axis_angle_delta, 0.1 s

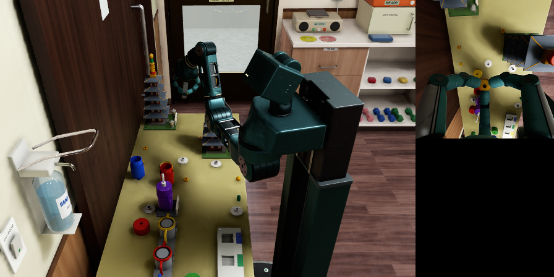R 210 -556 1036, 11 -11 -99, -71 69 -16, 17, tips 0 -17 135, 15 8 136, -15 9 136. Base. Camera 431 860 1808, -18 -80 -57, -97 23 -1

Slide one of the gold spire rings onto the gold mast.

position: -3.6 -0.6 4.4; rotation: -1.00 0.05 -0.07 0.1; gripper: 0.3; thumb: 0.0 0.5 -0.3; index: -0.8 -0.5 -0.6; middle: 0.7 -0.5 -0.6
